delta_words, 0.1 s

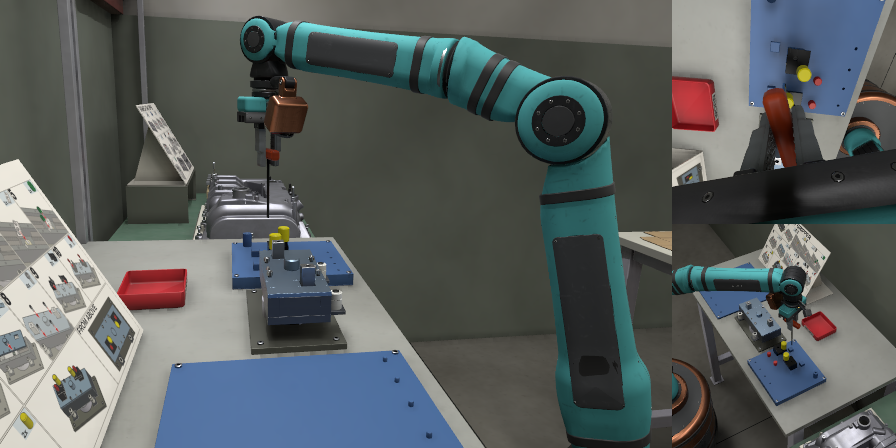R -131 125 1057, 0 100 0, 85 0 52, 17. Camera 1241, 1 23 97, 100 -3 0

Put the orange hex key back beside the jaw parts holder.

R left 32 down 14 away 59 cw 11 close 17
